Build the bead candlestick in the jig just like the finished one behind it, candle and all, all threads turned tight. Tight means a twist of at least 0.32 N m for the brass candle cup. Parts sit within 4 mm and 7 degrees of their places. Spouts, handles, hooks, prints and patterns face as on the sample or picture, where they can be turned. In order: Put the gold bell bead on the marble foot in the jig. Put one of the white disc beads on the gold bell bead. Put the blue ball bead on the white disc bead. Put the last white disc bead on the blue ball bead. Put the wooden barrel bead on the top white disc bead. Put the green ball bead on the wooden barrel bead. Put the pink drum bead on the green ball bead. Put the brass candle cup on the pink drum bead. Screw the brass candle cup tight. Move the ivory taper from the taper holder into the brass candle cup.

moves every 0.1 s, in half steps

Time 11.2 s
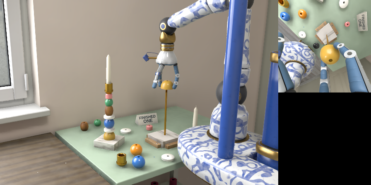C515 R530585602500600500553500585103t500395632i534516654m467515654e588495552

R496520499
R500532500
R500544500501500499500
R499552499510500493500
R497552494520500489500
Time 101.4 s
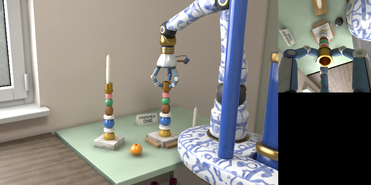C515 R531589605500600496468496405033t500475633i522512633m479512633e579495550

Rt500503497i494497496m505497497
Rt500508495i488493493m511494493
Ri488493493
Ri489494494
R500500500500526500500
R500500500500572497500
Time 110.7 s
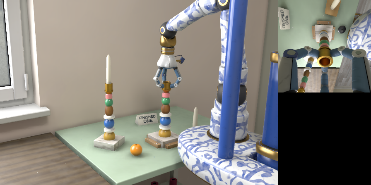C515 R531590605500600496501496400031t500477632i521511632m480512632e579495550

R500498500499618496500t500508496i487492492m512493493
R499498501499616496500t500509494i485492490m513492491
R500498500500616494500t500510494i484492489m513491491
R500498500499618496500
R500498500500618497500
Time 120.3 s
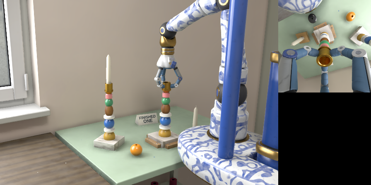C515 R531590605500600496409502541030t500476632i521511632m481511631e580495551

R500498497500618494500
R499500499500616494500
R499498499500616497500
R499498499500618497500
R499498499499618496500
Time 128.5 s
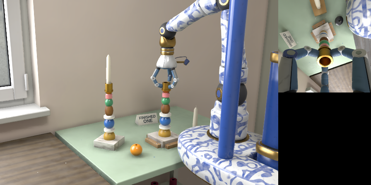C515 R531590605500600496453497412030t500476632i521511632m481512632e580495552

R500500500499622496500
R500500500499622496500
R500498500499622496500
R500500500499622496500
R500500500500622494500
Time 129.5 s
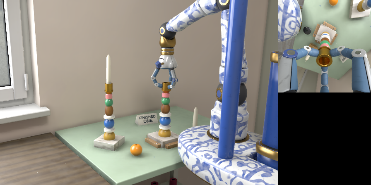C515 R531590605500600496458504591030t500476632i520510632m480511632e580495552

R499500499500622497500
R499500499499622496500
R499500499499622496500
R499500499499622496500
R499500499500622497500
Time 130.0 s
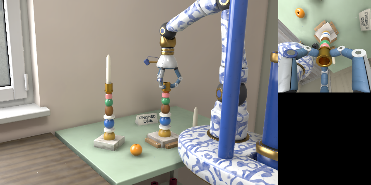C515 R531590605500600496563504578030t500476632i520511631m480512632e580495552

R497500500499622496500
R497500500500622494500t500511493i485494491m514490491
R497500500500622494500
R499500499499622496500
R500498500499622496500
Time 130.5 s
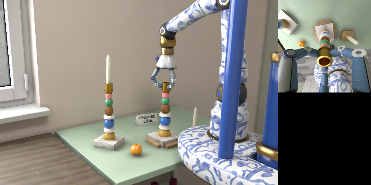C515 R531590605500600495598499479030t500477632i521510632m480512632e580495552

R500500500499620496500
R499500501500584497500
R500500500500486500500
Rt500510494i482496491m513488490
hold
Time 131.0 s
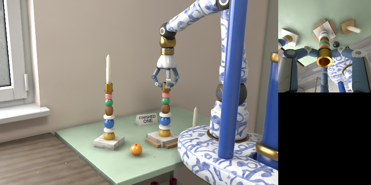C515 R531591605500600496589498454030t500477631i519512632m479511632e580495552

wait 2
Rt500508495i488494493m513492492
Rt500503498i495498498m505497497
Rt500499500i500500501m500500501
Rt500499500i501501500m499500500
Rt500498500i501501500m499501500
Rt500498500i502501500m498501500
Rt500495501i504502500m495503500
Ri505503500m496503500
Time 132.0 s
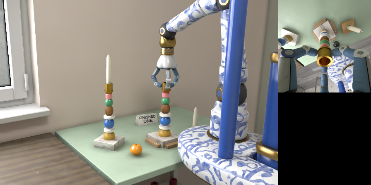C515 R531591605500600495589498454040t500472632i524514632m475514633e580495552

Ri504502500
Ri502501500
R500498500500494500500
R500498500500458503500
R500500500500416503500
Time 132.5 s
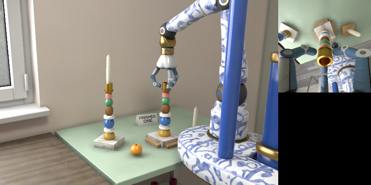C515 R531590605500600495596499473045t500470633i526515632m473515633e580495552

R500500500501392504500
R500500500500386506500
R500500500499386504500
R500500500500386503500
R500500500501386504500
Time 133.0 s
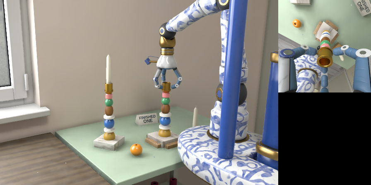C515 R530591605500600496572503569045t500470633i526515632m473515633e580495552

R501498499500386506500
R500500500499388504500
R500500500500392503500
R500500500500428503500
R500498500500470503500
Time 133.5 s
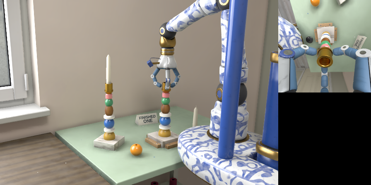C515 R531590605500600495497505600045t500470633i526515632m473515633e580495552

R500500500
hold
Ri498499500m503499500
Rt500503500i496497500m505498500
Rm505497500
Rt500506500i496498500m505497500
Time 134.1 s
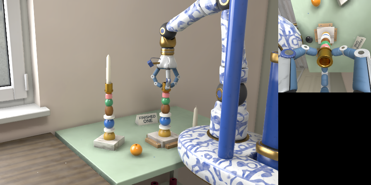C515 R531591605499600495497505600040t500471633i524514632m476514633e580495552

Rt500505500i496498500m505497500
Rt500504500i496498500m500500499
Rt500503500i501500500
Rt500504497i491495495m511494494
Rt500510493i483491489m519489488
Rt500511492i481489487m521488486
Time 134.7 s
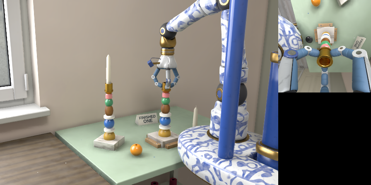C515 R531591605499600495497504600031t500477632i521512632m479512632e580495552

R500498500500502500500t500512493i481490487m520488486
R500498500501514499500
R499498499500530497500
R499498499499538499500t500513492i479490485m521488485
R499498499499540499500t500515490i476490483m522485482
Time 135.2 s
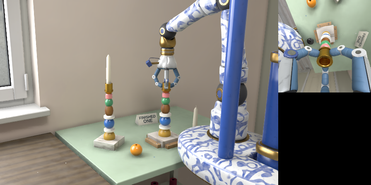C515 R531591605500600495514505599030t500477632i522509632m481514632e580495552

R499498499501540499500t500516489i474490481m523482480
R499498499501540499500t500516489i473492480
R499498499500542500500i472493480m522480480
R499498499499540499500
R499498499499532499500
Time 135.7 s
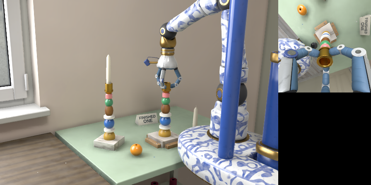C515 R531591605500600496547504588030t500478631i523508632m482516632e580495552

R497498500500522500500i472494480m521478479
R497498500500518500500
R499498499500516500500
R499498499499516499500i471495480m521477479
R499498499499516499500
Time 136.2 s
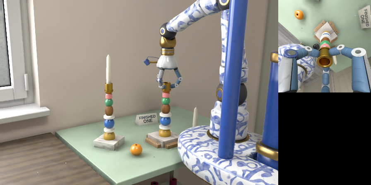C515 R531591605500600496559503581030t500478631i522508632m482516633e580495552

R499498499500516500500
R499498499500516500500
R499498499500516500500i471496480m521476478
R499498499500516500500
R499498499500516500500
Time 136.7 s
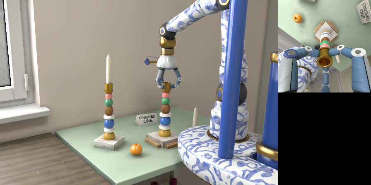C515 R531591605500600496569503572030t500478631i522508632m481515633e580495552

R499498499500516500500i471497480m521475478
R499498499500516500500
R500498497500516500500
R500498497499516499500i471498480m520475478
R499498499499516499500
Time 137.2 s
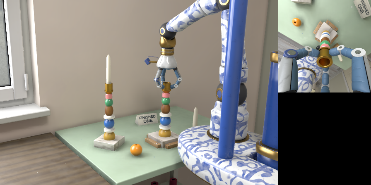C515 R531591605500600496576503565030t500478631i521509632m481515633e580495552

R500498497500516500500
R500498497500516500500
R500498497500516500500i471499480m520474477
R500500500500496500500
hold
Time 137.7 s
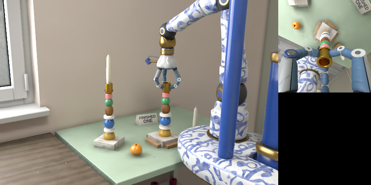C515 R530591605500600496581502559030t500478632i519511632m479514633e580495552

hold
hold
hold
R500500500500500500500
Rt500516490i474497482
hold
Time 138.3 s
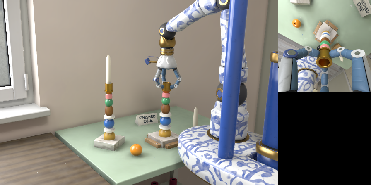C515 R530591606500600496578503562030t500478632i518511631m478513633e580495553

hold
R500500500500500500500
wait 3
Rt500513492i481493487m521480482
Rt500505497i492498496m509492495
Rt500499500i500500501m500500501
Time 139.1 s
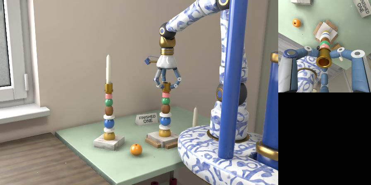C515 R530591606500600495578503563030t500477632i517513632m478513633e580495553

Rt500499500i501501500m499501500
Rt500498500i501502500m498500500
Rt500498500i501502500m498500500
Rt500495500i505503499m496501499
Rt500493500i508503500m494503499
Ri507502501m496502499
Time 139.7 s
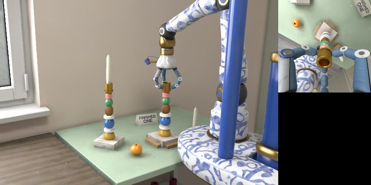C515 R530591606500600496578503562045t500470632i524516632m472516633e580495553

Rt500497501i505500501m499501500
Rm501500500
hold
hold
R501480499500506500500i499499500
R504458496t500504499i494497498m506497498
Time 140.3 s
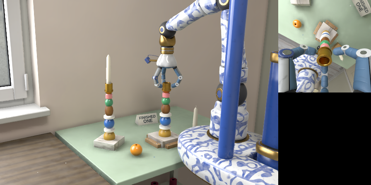C515 R530588606500600496580503560047t500468633i527516632m472516633e580495552

R511440492503504500500t500502500i499499500m502499500
R524440490503502500500t500504498i495497498m505497497
R545482486t500508496i490494495m510494494
R565532483t500501500i500500501m500499500
R575560484501500499500t500497502i505503503m495502503
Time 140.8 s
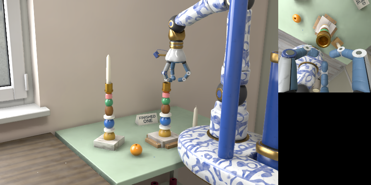C515 R539583603499600497581502559030t500475630i519511629m481511629e585495541

R575564490m493504504
R572566504i504502501
R568566520503500500500
R564566535
R558562547
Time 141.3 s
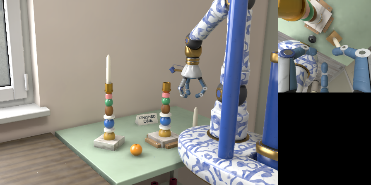C515 R560602606499600499581502559043t500470633i526515633m474515633e586495542

R551560554503498497500
R545558551
R533548535
R518538521503500500500
R506520508
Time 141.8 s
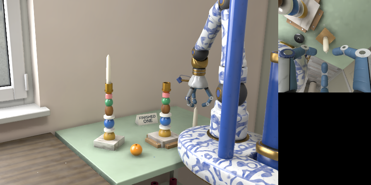C515 R568615615500600500580500560043t500470633i526515633m474515633e583496558

R500506503
hold
hold
R497518506500496500500
R494538508500494500500
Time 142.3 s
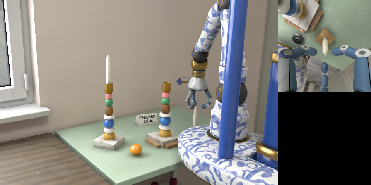C515 R568618616500600500579500561043t500470633i526515633m474515633e583496560

R494554508
R497558503
R500554500
R500542500
R500524500
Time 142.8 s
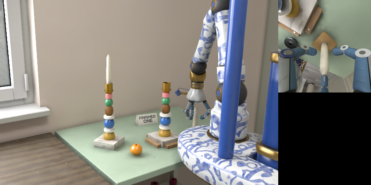C515 R567631617500600500579500562043t500470633i526515633m474515633e580499573

hold
hold
hold
Ri497499500m503499500
Rt500502500i496498500m505497500
Ri496498500
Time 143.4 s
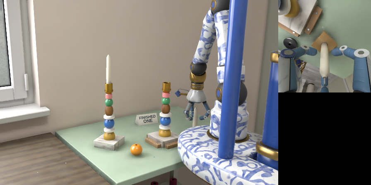C515 R567631617500600500579500562038t500471633i523514633m477513633e580500574

Rt500506500i496497500m505497500
Ri496497500m505497500
Rt500504500i496497500m505497500
Rt500503500i496498500m505497500
Rt500503500i495498500m505497500
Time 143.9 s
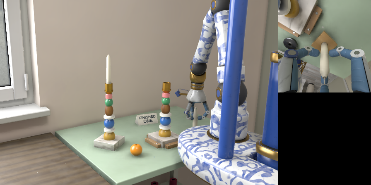C515 R567631617500600500579500562026t500477633i518510633m483510633e580500574

Rt500504500i495498500m505497500
Rt500504500i496498500m505497500
Rt500504500i496497500m505497500
Rt500502498i496498497m504498497
Rt500508494i488493491m512493490
Rt500514490i481489484m518489483
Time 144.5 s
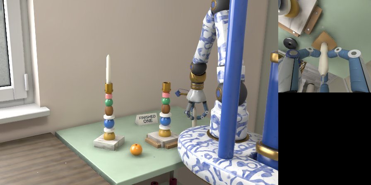C515 R567631617500600500579500562016t500481632i514508632m488507633e580500574

Rt500515489i480488482m520489481
Rt500515490
hold
hold
R500478500
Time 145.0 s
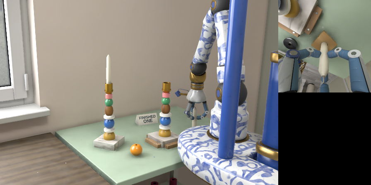C515 R567631617500600500579500562015t500482632i514508632m488507633e580500574

R499454499
R492428494
R482412493
R473404490
R467402487
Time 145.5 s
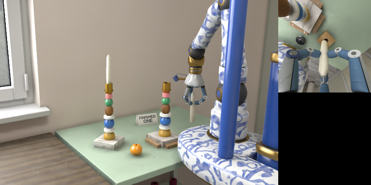C515 R563610615500600501578500562015t500482632i514508632m488507633e583496557

R463402486
R463402486
R462402487
R462402487
R462404487
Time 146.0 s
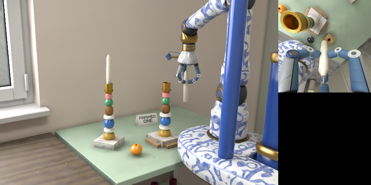C515 R554586612500600501578500562015t500482632i514508632m488507633e586495542

R463404486
R463402486
R459406484
R449418483
R441436480
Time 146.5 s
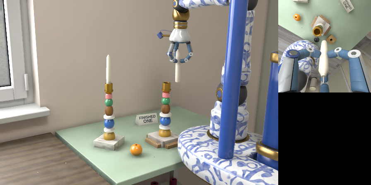C515 R542560607500600501578500562015t500482632i514508632m489507633e587495538

R443466480
R456492484500500500500
R476502493
hold
hold
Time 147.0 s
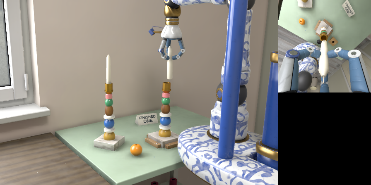C515 R534558605500600501578499562015t500482632i514508632m489507633e585495541

hold
R489508503500500503500t500518487i476486477m524486475
R479518504t500519487i475486476m525485474
R484526504500500503500t500519486i475486475
R494528503m525485473
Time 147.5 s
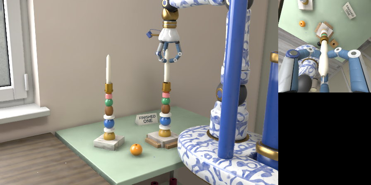C515 R531562606499600501578501562015t500482632i514508632m488507633e585495542

R500526500
R500526500
R500532500
R500536500
R500530500i475486476m525486475
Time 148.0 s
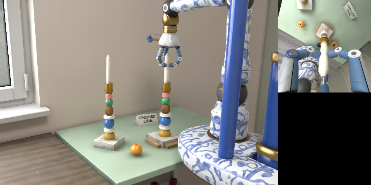C515 R531567605498600501578501562016t500482631i514508632m488507632e585495543

R499522501
hold
hold
R500526500t500515490i480488483m520488483
R500536500t500505497i492495495m508495495
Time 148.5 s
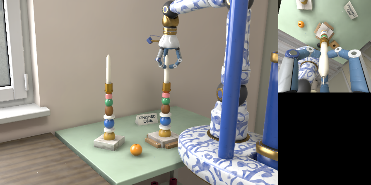C515 R531568605498600501578501562016t500482631i514508632m489507631e584495543

R499540501t500499500i499500500m500500501
R499536501t500499500i500501500m499500500
R499528501t500498500i502501500m498501500
R500522500t500498500i503501500
R500518500t500495500i506502500m494503500
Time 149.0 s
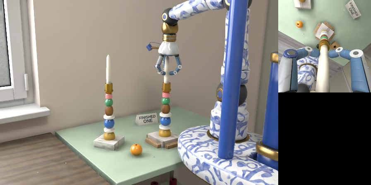C515 R531576606498600501578501562022t500478631i516510631m486509632e584495544

R500516500t500490502i509505501m487507501
R500516500t500493501
R500520500t500498501m494503501
R500528500t500501500
R500532500
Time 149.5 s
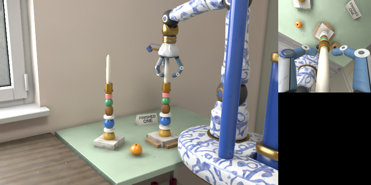C515 R531577606497600501578501562040t500472633i524514633m475514633e584495545

hold
hold
R500510500t500499500i501500500m499500500
R500484500
R500448500
R501414499
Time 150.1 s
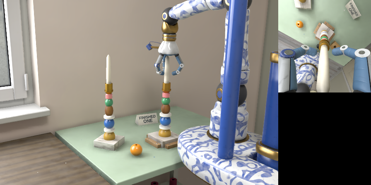C515 R531573606498600501578501562042t500471632i525514633m475514633e584495543

R501398499
R500396500
R501398501500500500500
R503404500
R503424500
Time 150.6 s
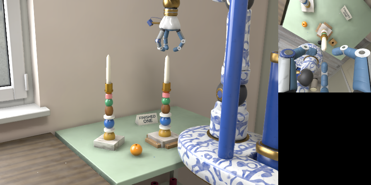C515 R531547605497600501578501562042t500471632i525514633m475514633e585495542

R500448500
R500474500
R500490500
R500498500499500501500
R500500500
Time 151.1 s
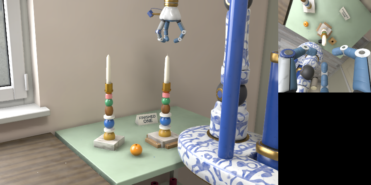C515 R531539605497600501578502562042t500471632i525514633m475514633e584495544

hold
hold
hold
hold
hold
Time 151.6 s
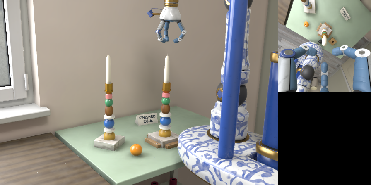C515 R531540605497600501578502562042t500471632i525514633m475514633e584495544

hold
hold
hold
hold
hold
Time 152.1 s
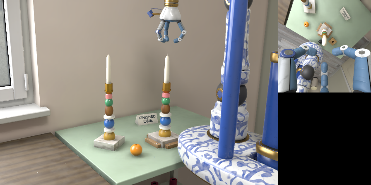C515 R531540605497600501578502562042t500471632i525514633m475514633e584495544

done
